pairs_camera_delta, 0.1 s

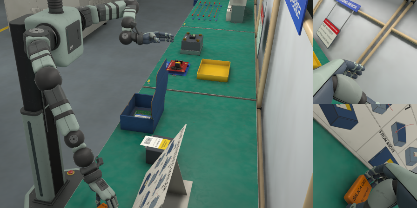R -177 368 1248, -8 93 37, 83 27 -48, 55, tips 13 6 104, 17 74 105, 3 74 105, -11 73 102. L 44 -316 1727, 74 34 -59, -68 34 -65, 81, tips 13 11 103, 18 -89 104, 3 -89 105, -10 -90 102. Base. Camera 940, 2 -88 -47

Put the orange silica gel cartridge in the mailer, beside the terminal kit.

R: position x=+0 y=-41 z=-23 rotation rx=+0.1 ry=+0.4 rz=+0.3 grip=-15 thumb thumb_x=+0 thumb_y=+16 thumb_z=-1 index index_x=+0 index_y=-8 index_z=+0 middle middle_x=+0 middle_y=-6 middle_z=-1 ring ring_x=+0 ring_y=-3 ring_z=+0 | L: position x=+0 y=+0 z=+0 thumb thumb_x=+0 thumb_y=+0 thumb_z=+0 index index_x=+0 index_y=+0 index_z=+0 middle middle_x=+0 middle_y=+0 middle_z=+0 ring ring_x=+0 ring_y=+0 ring_z=+0 | base forward=+0 left=+0 turn_left=+0.0
